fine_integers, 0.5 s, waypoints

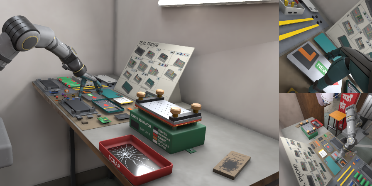R 553 168 15, 0 0 -100, 100 1 0, 81, tips 13 -11 103, 18 89 104, 3 89 105. Base. Camera 98 -946 353, 53 80 -26, 84 -54 4
55256,16817,1457,-22049,-22343,25,8060,1273,-1054,10315,1803,8876,10437,337,8937,10531,0,0,0

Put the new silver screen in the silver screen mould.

55221,16763,1198,-22051,-22346,4,7072,1274,-54,10415,1802,8340,10550,337,8410,10530,-1,-14,0
